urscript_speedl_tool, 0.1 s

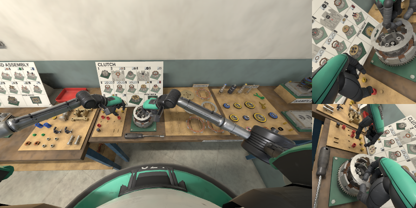R -37 507 324, -3 100 2, -87 -4 49, 2, tips 18 33 106, 19 57 108, 6 44 67, -10 42 60, -22 40 54. L -214 517 356, 0 100 -1, -56 -1 -83, 20, tips 15 -22 125, 15 -71 126, 6 -43 74, -10 -40 66, -22 -39 60. Base. Head -3 51. Camera 595, 0 78 62, 100 0 0

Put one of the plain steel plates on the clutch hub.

speedl(in_tool([-0.002, 0.002, -0.004, 0.03, -0.03, 0.02]), a=5) # right
rq_move(255) # right
set_thumb([0.000, 0.000, 0.000]) # right
set_index([0.000, 0.000, 0.000]) # right
set_middle([0.000, 0.000, 0.000]) # right
set_ring([0.000, 0.000, 0.000]) # right
set_little([0.000, 0.000, 0.000]) # right
speedl(in_tool([0.000, 0.000, 0.000, 0.00, 0.00, 0.00]), a=5) # left
rq_move(201) # left
set_thumb([0.000, 0.000, 0.000]) # left
set_index([0.000, 0.000, 0.000]) # left
set_middle([0.000, 0.000, 0.000]) # left
set_ring([0.000, 0.000, 0.000]) # left
set_little([0.000, 0.000, 0.000]) # left
set_base([0.000, 0.000, 0.00])
set_head([0.00, 0.00])
